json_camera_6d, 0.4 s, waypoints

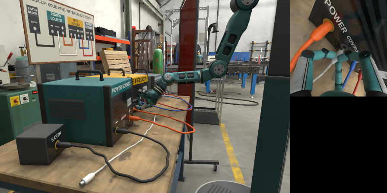R -37 61 1107, -65 51 56, 24 -56 79, 10, tips 0 -17 138, 5 3 131, -15 9 137. Base. Camera 344, -1 -98 -22
{"arm": {"position": [-0.037, 0.061, 1.107], "rotation": [-0.722, -0.648, -0.242, 0.242, -0.564, 0.790], "gripper": 0.010, "thumb": [0.000, -0.017, 0.138], "index": [0.005, 0.003, 0.131], "middle": [-0.015, 0.009, 0.137]}, "base": [0.000, 0.000, 0.000]}

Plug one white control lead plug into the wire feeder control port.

{"arm": {"position": [-0.045, 0.058, 1.110], "rotation": [-0.727, -0.639, -0.253, 0.230, -0.574, 0.786], "gripper": 0.000, "thumb": [0.000, -0.008, 0.132], "index": [0.004, 0.002, 0.132], "middle": [-0.005, 0.003, 0.131]}, "base": [0.000, 0.000, 0.000]}
